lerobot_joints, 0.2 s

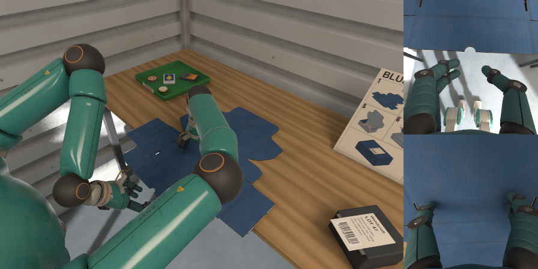R joints 131 36 -89 67 106 -86 -32, 593 -3 816, -2 1 -100, -1 100 1, 126, tips 0 -76 145, 12 74 147, -12 74 146. L joints 150 27 -101 139 -109 87 56, 369 -1 804, 62 4 -78, 2 -100 -4, 39, tips 0 29 145, 12 -28 146, -12 -27 146. Torso joints 305. Base. Camera 198 -435 1424, 52 55 -65, 73 -69 0
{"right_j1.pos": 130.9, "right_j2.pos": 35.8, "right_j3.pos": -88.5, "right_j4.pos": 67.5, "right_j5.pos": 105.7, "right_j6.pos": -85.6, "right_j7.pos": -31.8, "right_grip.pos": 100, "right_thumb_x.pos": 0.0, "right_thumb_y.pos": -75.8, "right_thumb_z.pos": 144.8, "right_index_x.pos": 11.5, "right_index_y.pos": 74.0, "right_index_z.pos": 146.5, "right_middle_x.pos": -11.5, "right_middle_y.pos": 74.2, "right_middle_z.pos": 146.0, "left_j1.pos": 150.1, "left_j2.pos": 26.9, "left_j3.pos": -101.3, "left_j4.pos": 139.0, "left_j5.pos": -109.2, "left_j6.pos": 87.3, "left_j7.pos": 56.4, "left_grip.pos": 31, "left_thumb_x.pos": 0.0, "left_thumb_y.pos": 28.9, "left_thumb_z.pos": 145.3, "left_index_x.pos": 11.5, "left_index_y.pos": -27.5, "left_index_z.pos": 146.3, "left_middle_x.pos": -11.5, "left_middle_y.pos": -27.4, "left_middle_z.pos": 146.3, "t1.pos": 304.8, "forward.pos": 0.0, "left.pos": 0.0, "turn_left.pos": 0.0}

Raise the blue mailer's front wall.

{"right_j1.pos": 130.2, "right_j2.pos": 35.8, "right_j3.pos": -88.7, "right_j4.pos": 67.5, "right_j5.pos": 105.6, "right_j6.pos": -84.9, "right_j7.pos": -31.9, "right_grip.pos": 93, "right_thumb_x.pos": 0.0, "right_thumb_y.pos": -67.7, "right_thumb_z.pos": 147.9, "right_index_x.pos": 11.5, "right_index_y.pos": 71.3, "right_index_z.pos": 147.6, "right_middle_x.pos": -11.5, "right_middle_y.pos": 69.6, "right_middle_z.pos": 147.7, "left_j1.pos": 148.3, "left_j2.pos": 27.6, "left_j3.pos": -103.5, "left_j4.pos": 137.7, "left_j5.pos": -112.2, "left_j6.pos": 86.4, "left_j7.pos": 54.9, "left_grip.pos": 31, "left_thumb_x.pos": 0.0, "left_thumb_y.pos": 29.1, "left_thumb_z.pos": 145.3, "left_index_x.pos": 11.5, "left_index_y.pos": -27.6, "left_index_z.pos": 146.3, "left_middle_x.pos": -11.5, "left_middle_y.pos": -27.7, "left_middle_z.pos": 146.2, "t1.pos": 304.5, "forward.pos": 0.0, "left.pos": -0.1, "turn_left.pos": 0.0}
